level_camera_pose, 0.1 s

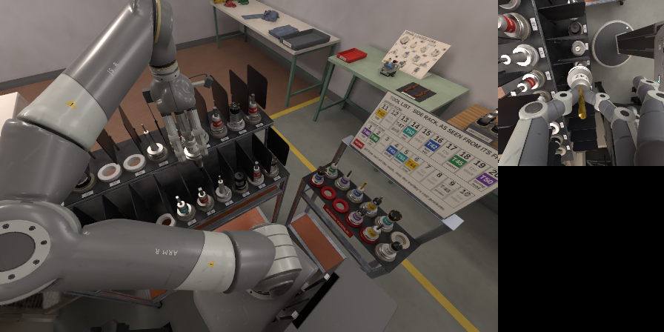R -184 407 446, 2 100 1, 35 0 -94, 3, tips 0 -14 175, 30 94 177, 0 12 177, -30 96 176. Base. Head -40 52. Camera 1841, 0 79 62, 100 0 0
R454602361502600501535500406003t500500500i500500500m500500500r500500500 B500500500 E500500

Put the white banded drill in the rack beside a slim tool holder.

R438601357500600500539500408000t500523488m500464478
